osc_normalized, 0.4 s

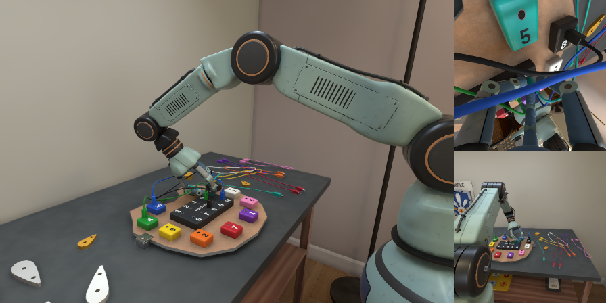R 477 -11 818, -51 -38 -77, -52 -57 63, 20, tips 0 -16 145, 16 10 147, -16 10 147. Base. Camera 34 569 1143, 53 -80 -27, -83 -56 3

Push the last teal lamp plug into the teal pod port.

[0.105, 0.112, 0.397, 0.038, 0.016, 0.056, 0.69, 0.000, 0.007, 0.004, -0.010, -0.012, -0.003, 0.012, -0.013, 0.000, 0.000, 0.000, 0.000]
